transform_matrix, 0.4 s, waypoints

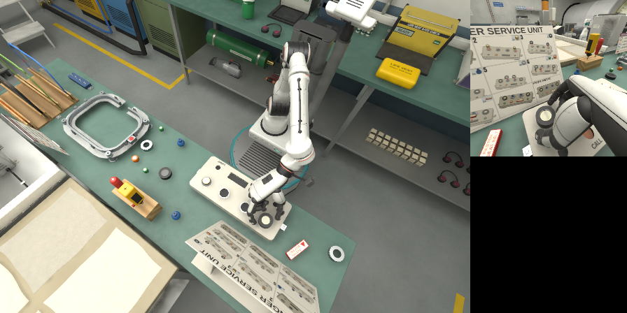R 656 268 73, 38 39 -84, 72 -70 1, 46, tips 21 20 176, 22 113 178, 9 62 105, -14 59 90, -31 57 81. Base. Camera 902 294 926, -41 -28 -87, -58 81 1
matrix: 0.583 0.717 0.384 0.656 0.604 -0.697 0.386 0.268 0.544 0.007 -0.839 0.073; gripper: 0.046; thumb: 0.021 0.020 0.176; index: 0.022 0.113 0.178; middle: 0.009 0.062 0.105; ring: -0.014 0.059 0.090; little: -0.031 0.057 0.081
base: 0.000 0.000 0.000

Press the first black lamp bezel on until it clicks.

matrix: 0.601 0.717 0.354 0.664 0.622 -0.697 0.356 0.262 0.502 0.006 -0.865 0.097; ring: -0.014 0.057 0.094; little: -0.030 0.056 0.084
